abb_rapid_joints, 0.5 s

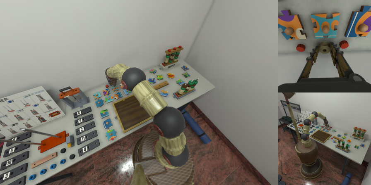R joints -28 30 40 58 -10 27 18, 750 361 29, 40 13 -91, -31 95 0, 43. Torso joints 88. Base. Head -9 56. Camera 49 184 826, 55 -9 -83, -16 -99 0
MoveAbsJ [-28.1,29.5,40.5,58.4,-9.5,27.1,17.5], vmax, fine, tool0;
g_MoveTo 42.5;
Set_torso [87.6];
Set_base [0.0,0.0,0.0];
Set_head [-9.1,56.0];

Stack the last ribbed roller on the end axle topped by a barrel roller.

MoveAbsJ [-23.8,18.4,40.9,66.7,-5.2,28.9,9.7], vmax, fine, tool0;
g_MoveTo 33.9;
